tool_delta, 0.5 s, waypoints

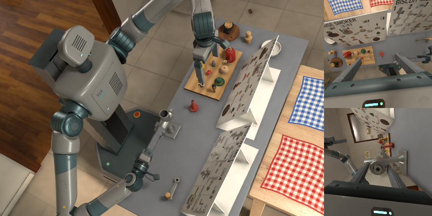R -278 1371 623, 46 0 89, -26 96 13, 69. L -23 1106 773, 0 100 0, -47 0 -88, 128. Base. Camera 2275, -17 86 47, 98 19 0

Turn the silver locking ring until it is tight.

R500500501500500457500 L500500500500500500500 B500500500
